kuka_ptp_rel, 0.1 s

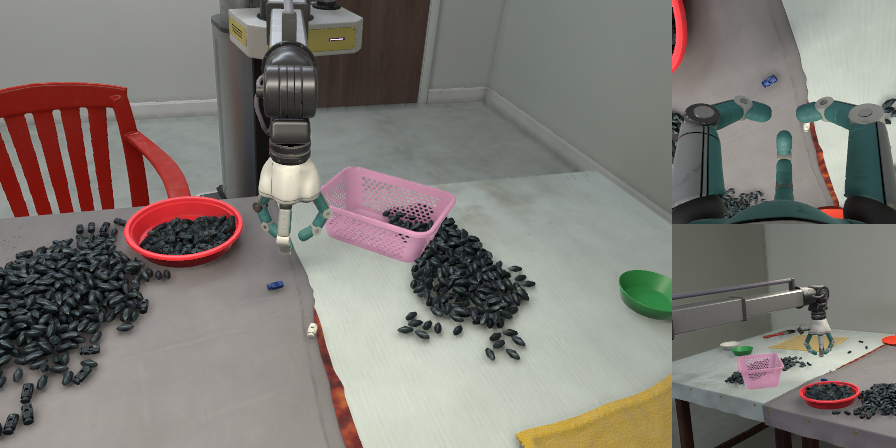R joints 20 248 250 0 -90 -50, 932 -321 101, 0 0 -100, 86 51 0, 29, tips 0 -23 133, 19 11 133, -19 11 133. Torso joints 587. Camera 1637 -589 613, -76 38 -53, 42 91 5

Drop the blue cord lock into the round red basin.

GRIP(29.1)
SET_torso({t1 -10.0})
